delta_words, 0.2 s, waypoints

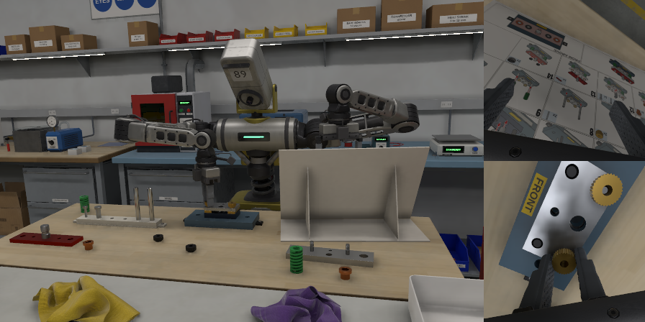R -125 390 1332, 0 100 0, 44 0 -90, 25. L 291 260 1273, 0 100 0, 100 0 10, 110. Base. Camera 467, -1 19 98, 100 4 0

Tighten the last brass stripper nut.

R right 2 cw 29 close 25 L right 0 B500500500
